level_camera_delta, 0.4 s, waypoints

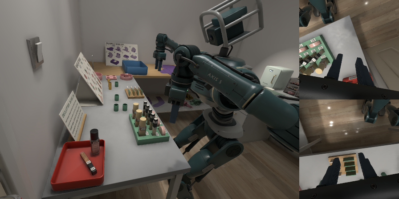R 91 273 1111, 0 100 0, 37 0 -93, 42. L 115 274 452, 0 100 1, -31 0 -95, 31. Base. Camera 1305, 5 43 90, 99 -11 0

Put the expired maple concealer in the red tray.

done
